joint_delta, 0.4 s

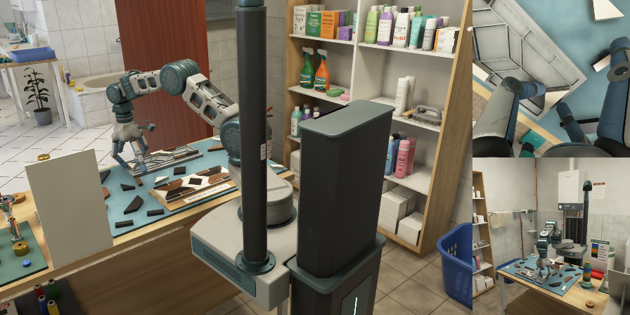R joints 25 -40 51 63 -2 68 -67, 688 60 896, -3 1 -100, 12 99 0, 32, tips 0 -26 158, 115 0 145, 0 26 158, -119 0 143. Torso joints 586. Base. Camera -562 653 1510, 68 -60 -42, -67 -74 -3

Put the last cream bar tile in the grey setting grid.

R465520493462508545498494t500502500i509500494m500496499r495500495 B500500500
